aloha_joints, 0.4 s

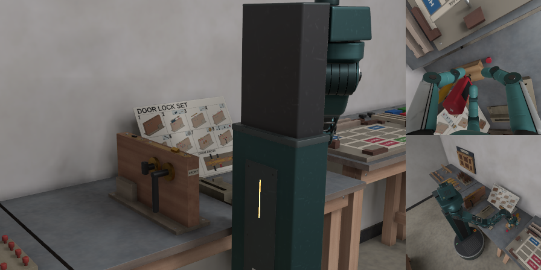R joints -50 45 102 -5 -96 -168, 436 423 207, 8 20 -98, -78 -59 -19, 37, tips 0 -27 152, 23 13 152, -23 13 152. Torso joints 539. Base. Camera -981 -899 592, 56 80 -23, 82 -58 0
[-0.872, 0.789, 1.782, -0.091, -1.681, -2.938, 0.25, 0.000, -0.027, 0.152, 0.023, 0.013, 0.152, -0.023, 0.013, 0.152, 0.539, 0.000, 0.000, 0.000]

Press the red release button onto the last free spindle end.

[-0.918, 0.649, 1.717, -0.191, -1.642, -2.893, 0.25, 0.000, -0.026, 0.152, 0.024, 0.013, 0.152, -0.023, 0.014, 0.151, 0.539, 0.000, 0.000, 0.000]
